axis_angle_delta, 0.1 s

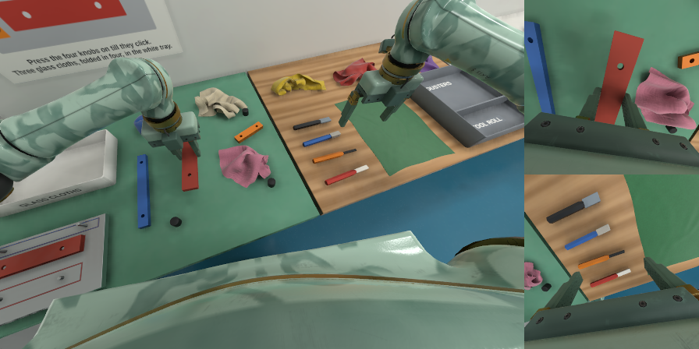R 457 -340 941, 0 0 -100, 0 -100 0, 110. L 469 142 882, 1 -1 -100, 5 -100 1, 38. Base. Head -10 62. Camera 159 -12 1283, 46 -8 -88, -17 -99 0

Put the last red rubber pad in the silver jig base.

right position: 0.0 0.0 0.0; rotation: -0.51 -0.77 -0.38 0.1
left position: -1.7 2.9 1.4; rotation: 0.01 0.09 -1.00 6.6; gripper: 3.0
base: 0.0 0.0 0.0
